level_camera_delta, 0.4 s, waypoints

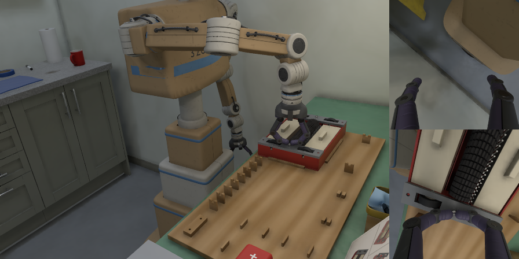R 251 518 911, 0 100 0, 95 0 -31, 3, tips 0 -10 130, 0 9 130. L 158 947 1528, 7 100 -5, -99 6 -12, 126, tips 0 75 146, 0 -74 147. Base. Camera 1409, -4 43 90, 100 9 0

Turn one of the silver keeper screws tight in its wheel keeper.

R500501500500536499497t500512492i500479485 L500500500t500500500i500500500 B500500500
